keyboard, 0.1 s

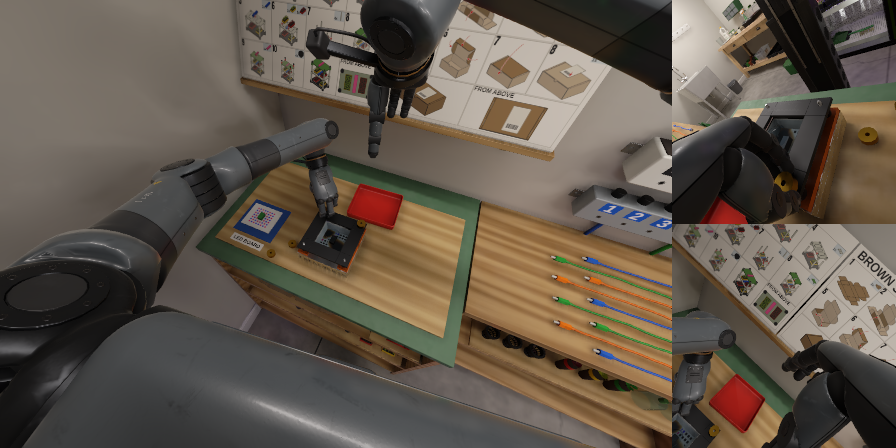R 77 260 377, 0 100 0, 27 0 96, 96, tips 17 -13 122, 29 106 123, 6 107 125, -18 107 121. L -45 611 469, -1 100 0, -42 0 91, 19, tips 17 -29 123, 25 -64 124, 6 -65 124, -13 -41 63. Base. Head 16 56. Camera 713, 0 83 56, 100 0 0

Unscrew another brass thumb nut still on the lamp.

L> d1 s1 q13 x15
